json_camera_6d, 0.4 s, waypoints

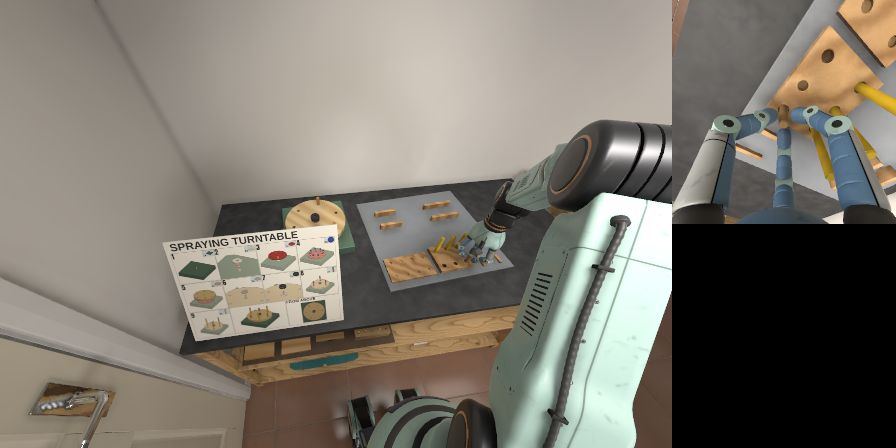R 454 104 753, 1 67 75, -31 -71 63, 20, tips 0 -18 147, 15 9 147, -16 9 146. Base. Camera 692, 0 -67 -74
{"arm": {"position": [0.454, 0.104, 0.753], "rotation": [-0.949, 0.238, -0.205, -0.314, -0.708, 0.633], "gripper": 0.020, "thumb": [0.000, -0.018, 0.147], "index": [0.015, 0.009, 0.147], "middle": [-0.016, 0.009, 0.146]}, "base": [0.000, 0.000, 0.000]}

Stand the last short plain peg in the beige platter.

{"arm": {"position": [0.454, 0.105, 0.754], "rotation": [-0.950, 0.238, -0.204, -0.313, -0.708, 0.632], "gripper": 0.010, "thumb": [0.000, -0.013, 0.147], "index": [0.010, 0.006, 0.147], "middle": [-0.012, 0.006, 0.146]}, "base": [0.000, 0.000, 0.000]}
